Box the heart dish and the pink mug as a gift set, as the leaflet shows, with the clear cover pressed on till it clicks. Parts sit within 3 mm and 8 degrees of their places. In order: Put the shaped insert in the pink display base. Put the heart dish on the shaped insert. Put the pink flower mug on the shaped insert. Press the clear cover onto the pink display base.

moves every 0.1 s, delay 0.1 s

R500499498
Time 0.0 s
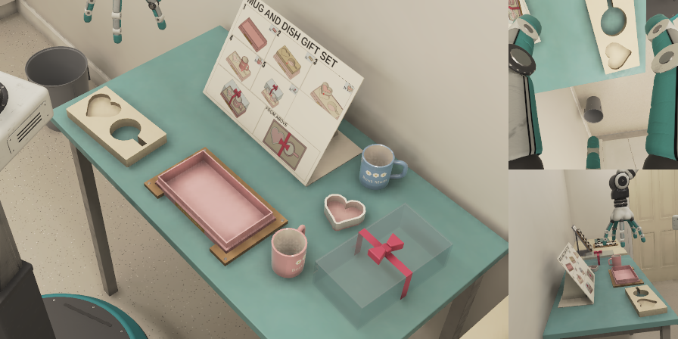C548 R429769615500600500410500544158t500410647i585472647m553573647r447573647l415472647e383643549

Ri502499499l498499499
Ri510497495l490497495
R500499499i519494489l481494489
Ri518494489l482494489
Ri516495489l484495489
Ri512496491l488496491
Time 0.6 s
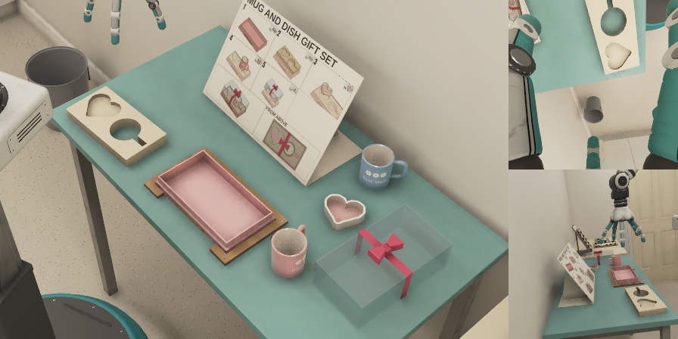C548 R429768615500600500410500544158t500410647i605466635m553573647r447573647l395466635e383643549

hold
hold
hold
B498497500
B493491500
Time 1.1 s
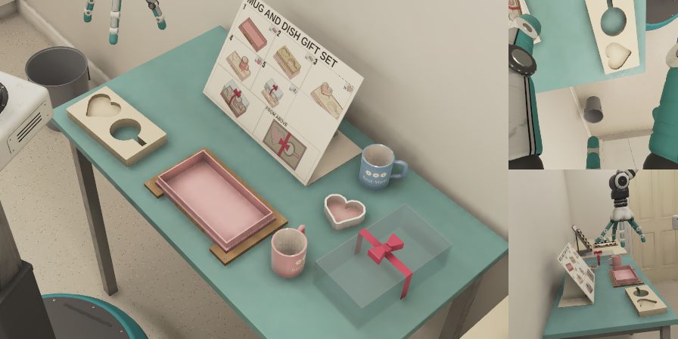C548 R429769615500600500410500544158t500410647i613463629m553573647r447573647l387463629e384643548

R501499497 B487482500
B480473500
B475466500
B472461499
B469458499
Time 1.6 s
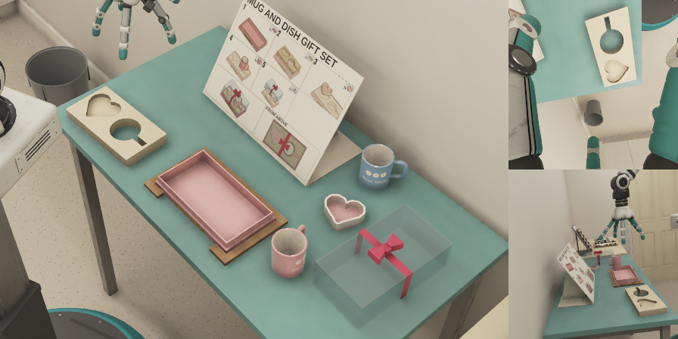C548 R438768597500600500410500545158t500410647i613463629m553573647r447573647l387463629e393643531

B468457500
B469458500
B471460500
B474465500
B479472500
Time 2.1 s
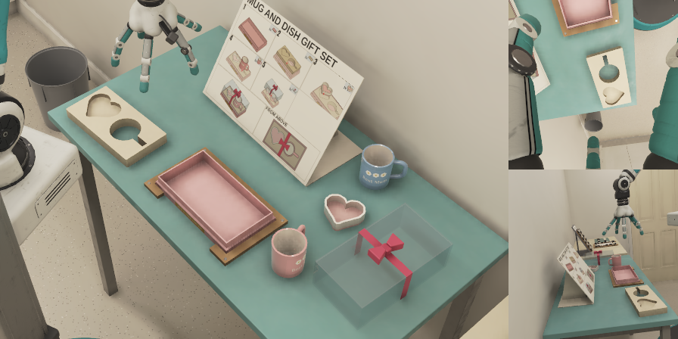C548 R451768572500600500410500544158t500410647i613463629m553573647r447573647l387463629e405643506

B485479500
B492488500
hold
hold
hold
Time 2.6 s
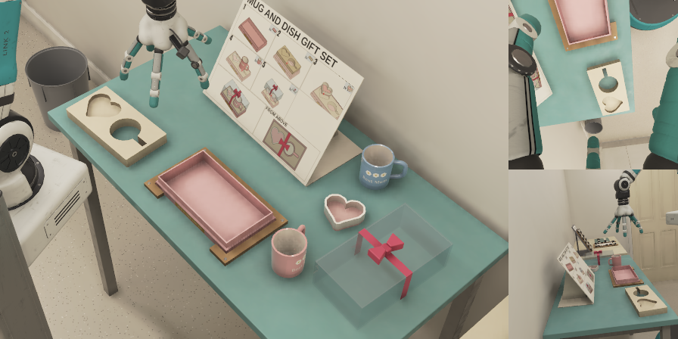C548 R454769566500600500410500544158t500410647i613463629m553573647r447573647l387463629e409643500

hold
hold
hold
hold
hold
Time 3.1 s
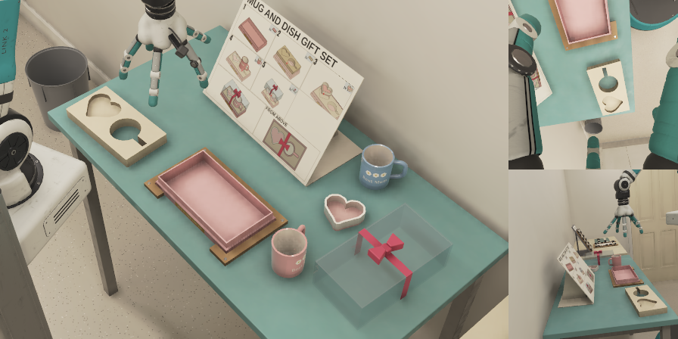C548 R455769566500600500410500545158t500410647i613463629m553573647r447573647l387463629e409643500

R496503502t500503500m498498500r502498500
R492509506t500506500m496495500r504495500
R487515511500502500500t500509500m495493500r505493500
R484519515500503500500t500510500m494492500r506492500
R483520517500505500500t500509500m494492500r506492500
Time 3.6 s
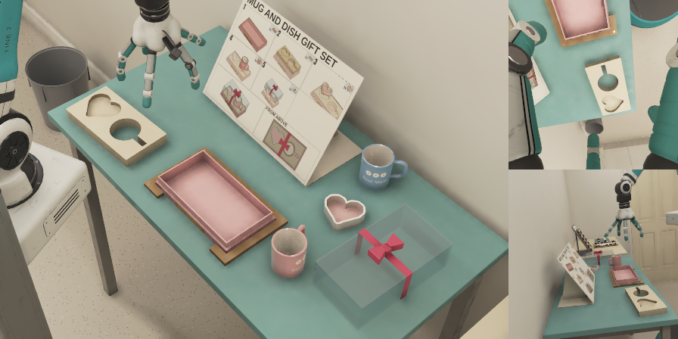C548 R448776572500600499412500548141t500421647i613463629m546564647r454564647l387463629e410645505

R482521517501506500500t500507500m494491500r506491500
R482521516501507500500t500506500m494491500r506491500
R482521515501507500500t500505500m494491500r506491500
R482521516501508500500t500506500m494491500r506491500
R483521516500508500500t500507500m494491500r506491500
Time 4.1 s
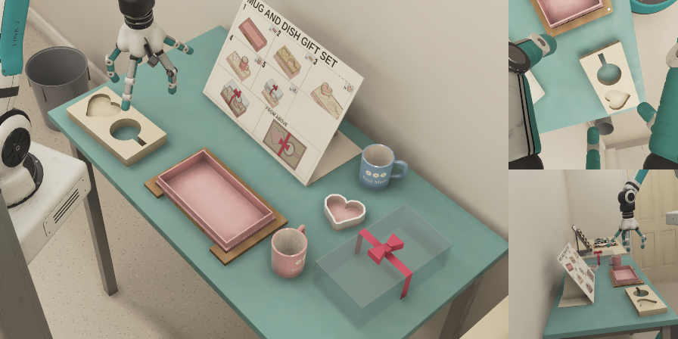C548 R438788582500600500420501560113t500431647i613463629m537550647r463550647l387463629e410651517

R483522516500508500500t500508500m493491500r507491500
R483522516501508500500t500508500m493491500r507491500
R483522515501507501500t500508500m493491500r507491500
R483522515501507501500t500508500m493491500r507491500
R484522515501508500500t500508500m493490500r507490500
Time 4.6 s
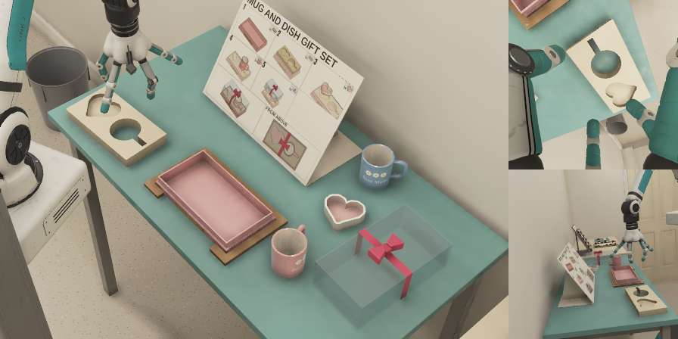C548 R430800591500600499429500570086t500443647i613463629m528539647r472539647l387463629e409659529

R484523515501508500500t500509500m493490500r507490500
R484523515500508500500t500510500m493490500r507490500
R485523515500508500500t500511500m493491500r507491500
R485524514501507500500t500511499m496495499r504495499
R485525513501507500500t500511499m497496499r503496499
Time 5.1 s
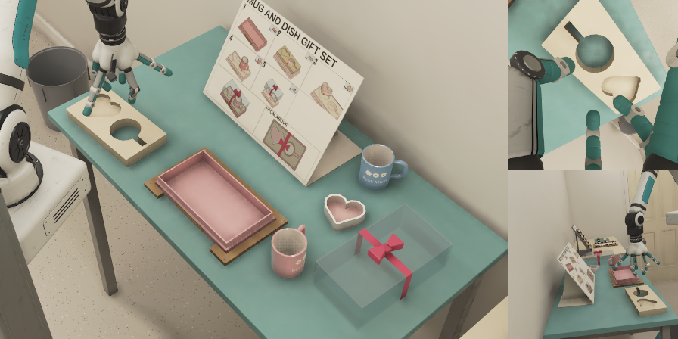C548 R421814600500600499440501580053t500458647i613463629m518525647r482525647l387463629e406670540

R486526512501507500500t500511500
R487526512501507500500t500502499m498498499r502498499
R489527510501505501500t500510496i498501502m493490496r507490496l502501502
R491527508501503501500t500502500i500500499m500500501r500500501l500500499
R494523505i500500499m502502501r498502501l500500499
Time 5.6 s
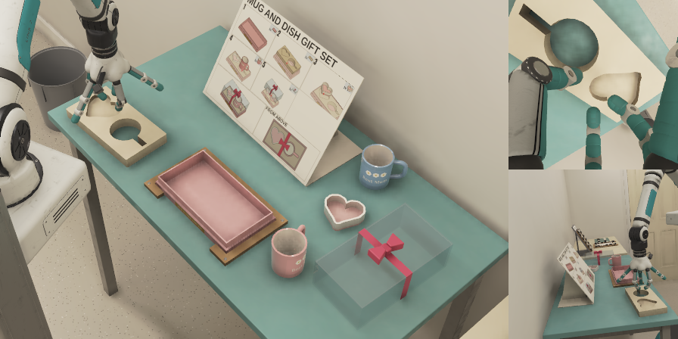C548 R414830607500600500449500586034t500471644i611464630m513519645r486519645l389464630e404683550

R497516502t500500502i501500499l499500499
R500507499500500500500t500504498i500500501m498497498r502497498l500500501
Rt500513494i498501502m492490494r508490494l502501502
Rt500499501i501500500m501501501r500501501l499500500
R500499499t500502500i498500501m500499500r500499500l502500501
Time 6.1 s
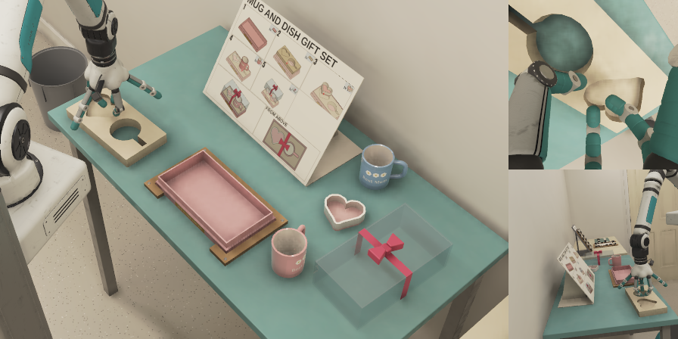C548 R413834608500600500449500586031t500475644i612464630m513519644r487518644l388464630e404686552

Rt500494503i502499498m505506503r495506503l498499498
Rt500497502
R501498498
Rm501502501r499502501
hold
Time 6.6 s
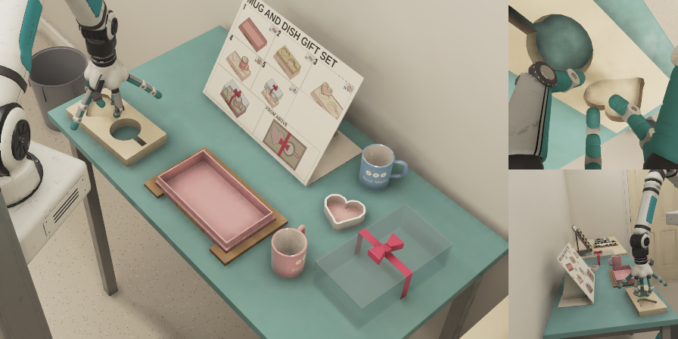C548 R413834608500600500449500586041t500471647i613463629m517523646r483523646l387463629e404686552

hold
R501503498
R501508497
R501513497
R501516498t500502500m499499500r501499500
R500514498t500506500m497496500r503496500
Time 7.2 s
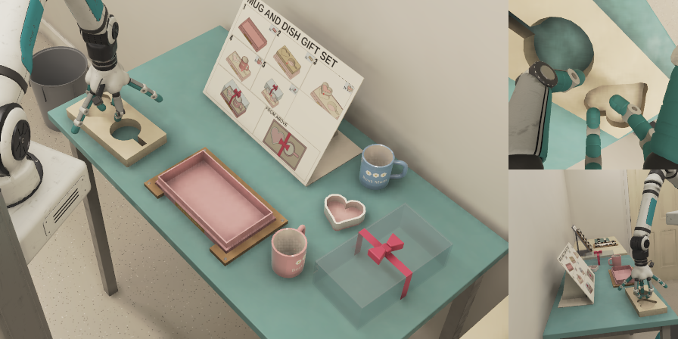C548 R413839607500600500449500586041t500471647i613463629m517523647r483523647l387463629e404690554

R500509498t500509500m495493500r505493500
R502504498t500510500m494491500r506491500
R504500498m493491500r507491500
Rt500502498i500500501m499499499r500499499l500500501
Rt500505496i496501504m499498497r501499497l504501504
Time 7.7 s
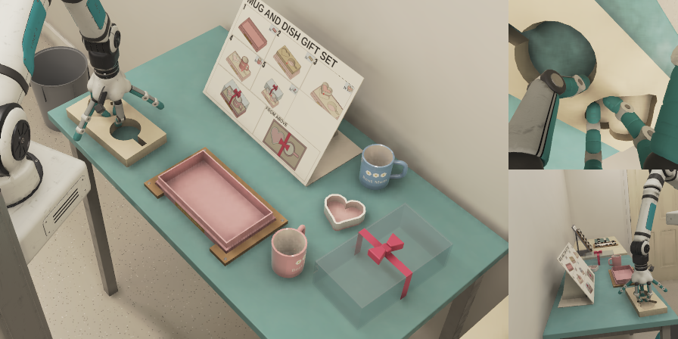C548 R414842607500600500450500586021t500480648i613463629m510515648r490514647l387463629e405692554

R501500498t500509494i494502505m498495495r502497495l506502505
Rt500509495i492503507r503496496l508503507
Rt500509496i493503506m497494497r503495498l507503506
R500497499t500509496i496502503r502495498l504502503
R500492499i497501502r501495498l503501502
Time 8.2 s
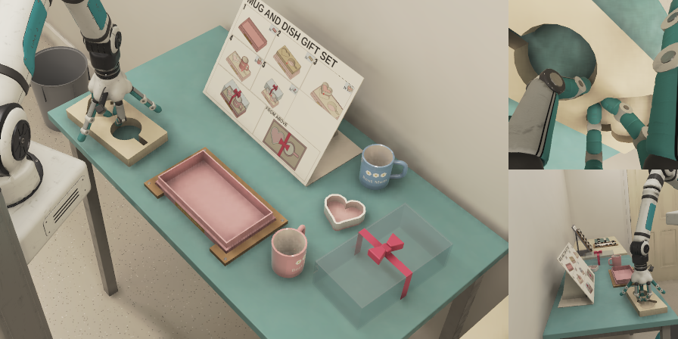C548 R414842606500600500449500586019t500483645i602467639m509515645r492514644l398467639e405692554

R502485498m498493497
R508476492500501500500r501494498
R516470483
R526473474500502500500
R534481467500503500500
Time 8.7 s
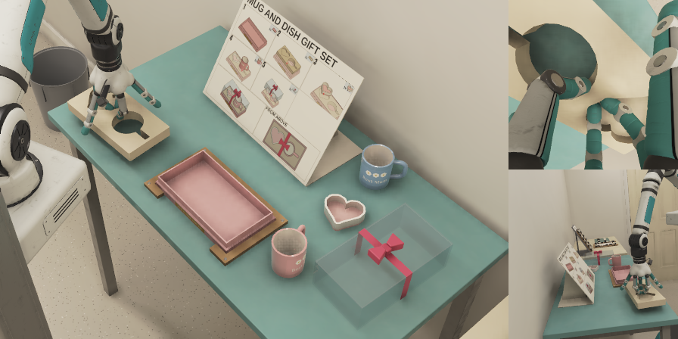C548 R419832602500600500450500587018t500482646i597469642m509515645r491514645l403469642e409681548

R538489464500502501500
R539494462499502501500
R539497462499503501500
R539498462499503501500
R539499462498502501500
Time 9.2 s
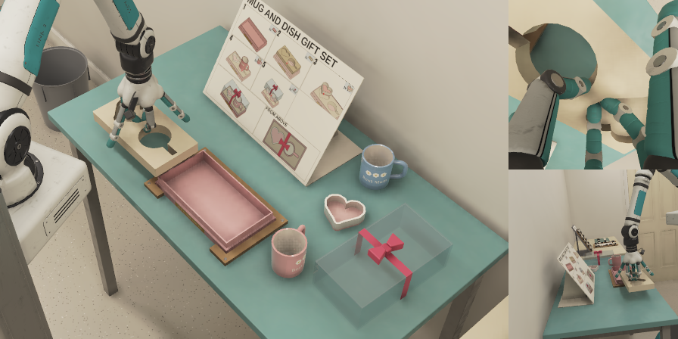C548 R440827581498600500455499589018t500482646i597469642m509515645r491514645l403469642e423674538

R539500462498501501500
R539500462499501501500
R539499462
R539500463499500500500
R538501463
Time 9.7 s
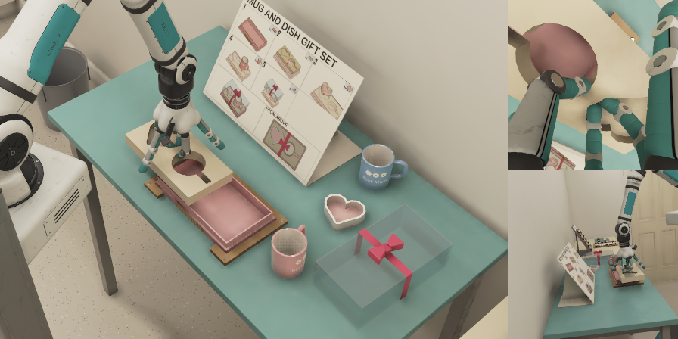C548 R464828558495600498457500590018t500482646i597469642m509515645r491514645l403469642e438673527

R534502466499500500500t500509495i503499498m500493498l497499498
R529503471
R521505479
R512505487
R505503494r500494497
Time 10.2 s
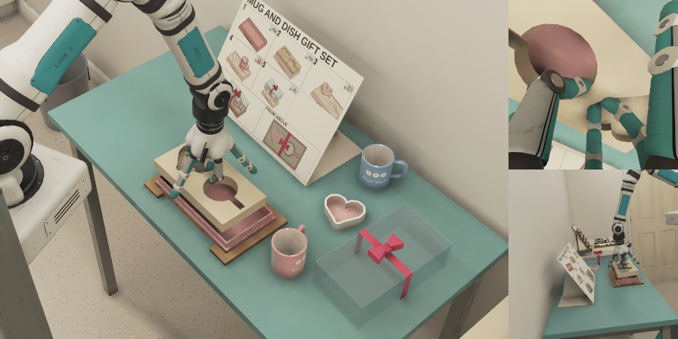C548 R478830545495600497457500590018t500482646i598468641m509515645r491514645l402468641e447675519

hold
hold
hold
hold
hold
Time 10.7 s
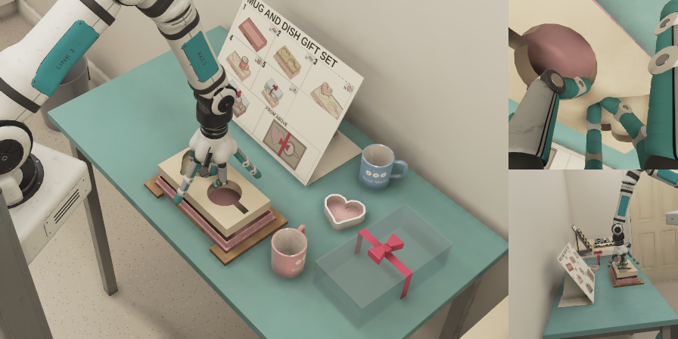C548 R478831544495600497457501590018t500482646i598468641m509515645r491514644l402468641e447675519

R499499500
hold
hold
R499499499t500510495m499493497r499494498
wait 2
R500501500500501502500
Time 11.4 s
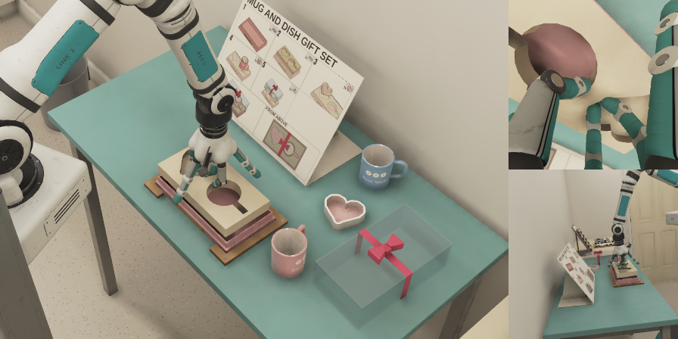C548 R478831544495600497457501590018t500482646i598468641m509515645r491514644l402468641e447675519

R500504500501501504500
R500505499
R500504499
R502503499
R504502499
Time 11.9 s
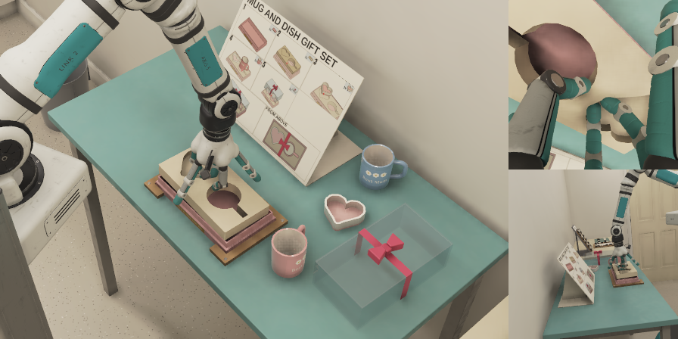C548 R478833545492600498457498590018t500482646i598468641m509515645r491514644l402468641e450678519

R503502499500500499500
R501502499500500498500
R499503499500500497500
R498504499501500496500
R497504499
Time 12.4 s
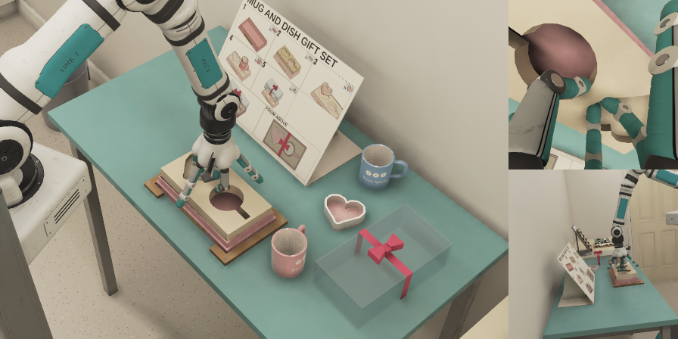C548 R479835544497600499457500590018t500482646i598468641m509515645r491514644l402468641e450679520

R496504499
hold
hold
hold
R500502500499501499500
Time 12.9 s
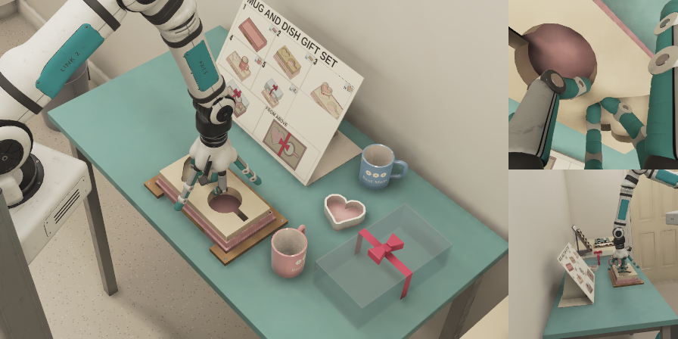C548 R478837544497600499457500590018t500482646i598468641m509515645r491514644l402468641e450680521

R500506500
R500508500500500499500
R499509499
R499508499
R500507499
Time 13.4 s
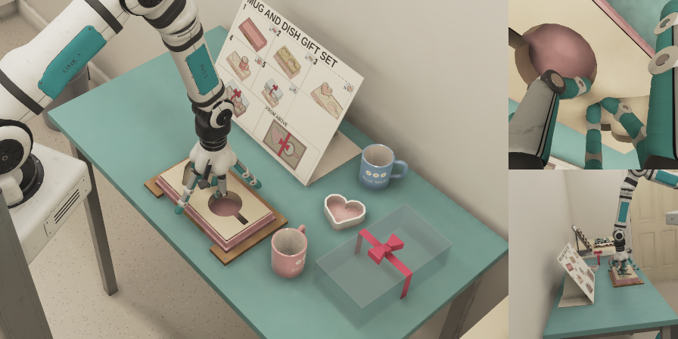C548 R478841545498600498458501591018t500482646i598468641m509515645r491514645l402468641e451683523

Rt500510494m500493497r498494499
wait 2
Rt500508496m500495498r499496499
Rt500503499i501500500m500498500r500499500l499500500
Rt500499500m500501500r500501500
Rr499501500
Rm501501500
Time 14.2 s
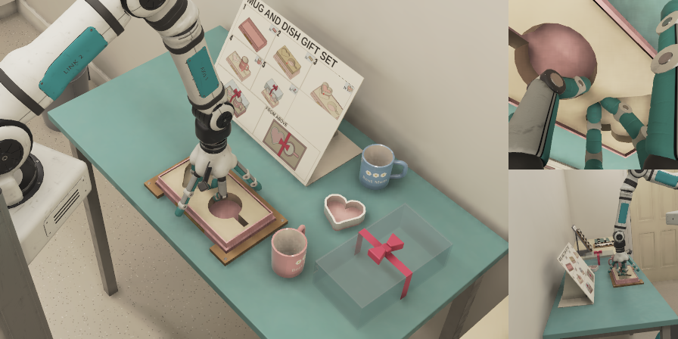C548 R478842545498600498458501591020t500481646i598468641m509516645r491515645l402468641e451684523

Rt500499500i499500501r498501500l501500501
Rt500497500m503503500r497503500
R499500499t500494500i504498497m505505501r494506501l496498497
Ri507497494m507507501r493507502l493497494
Ri509497493m507507502r493507503l491497493
R500499499i507498495m507506502r493507503l493498495
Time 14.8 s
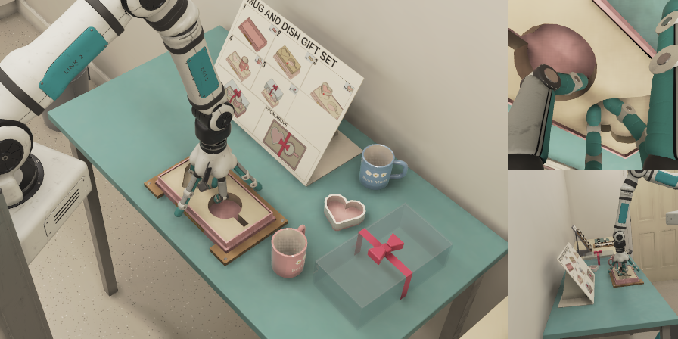C548 R478842545498600498458501591032t500475646i601467639m513520645r487519644l399467639e451684523

R500495500i511497491m505504502l489497491
R500489500t500499501i507498494r495506503l493498494
R499483499m499499501r500501501
R500479498t500496501i502499497m499500500r500501500l498499497
R506474498t500493500m501503499r499502499
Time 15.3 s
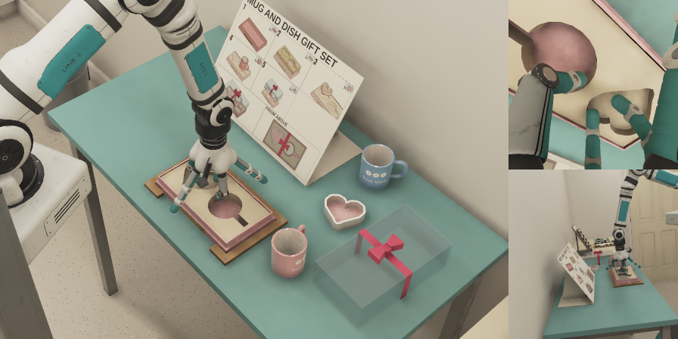C548 R478837545498600498458501591043t500473647i611464631m518524647r481525648l389464631e449679521

R514472498t500490500i502499498m504506499r497505499l498499498
R527475495500499500500t500489500i502499498m506508500r495508500l498499498
R539479493500498500500t500489500m507509500r494509500
R546485492500498500500t500489500i502500498m507510500r493509500l498500498
R548492492500498500500t500489500m507510500r493509500
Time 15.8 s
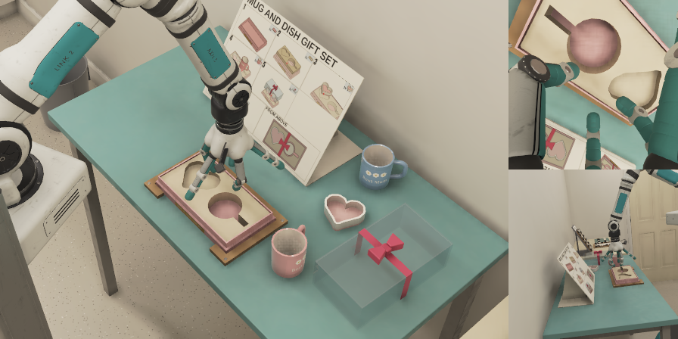C548 R495823542498600498456501590070t500456647i612463630m525534647r475534647l388464630e451674513

R548496492501498499500t500489500i501500499m507510500r493510500l499500499
R548498492501498499500
R548499492500498499500
R548500492500497499500
R548502492r499501500
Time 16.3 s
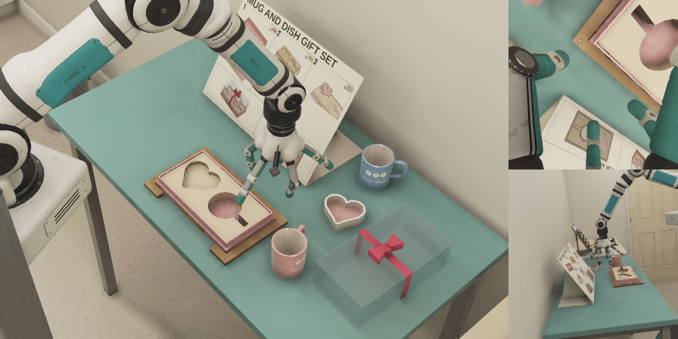C548 R520822538499600499452500588092t500446647i613464629m532544647r468544647l387464629e461685508

R547504492501498499500
R546508492501498499500
R544512493501498499500
R536518494
R525521496500499498500
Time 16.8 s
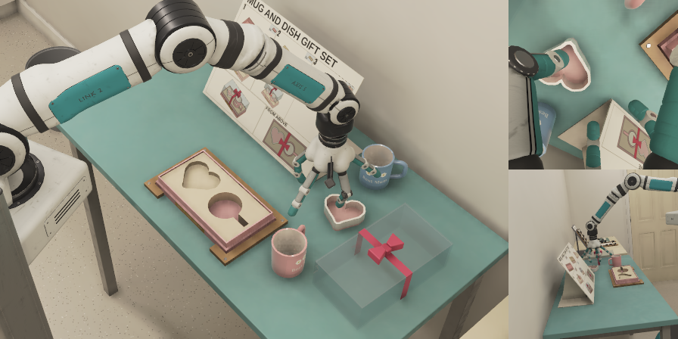C548 R548829534498600500449499586093t500446647i613464629m532544647r468544647l387464629e471706504

R513519497
R504513499
R500506500
hold
hold
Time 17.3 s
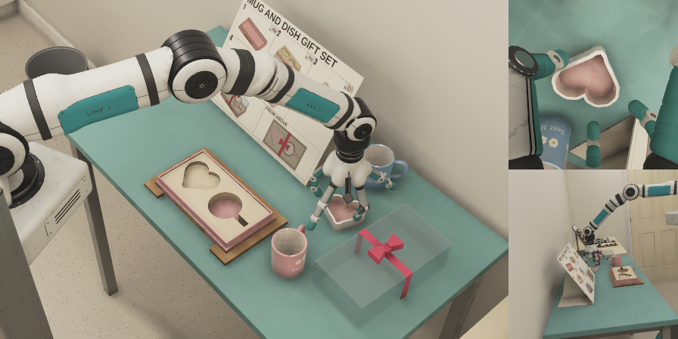C548 R552835533500600500448500586093t500446647i613464629m532544647r468544647l387464629e473714504

hold
hold
hold
R498498500
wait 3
R499502500
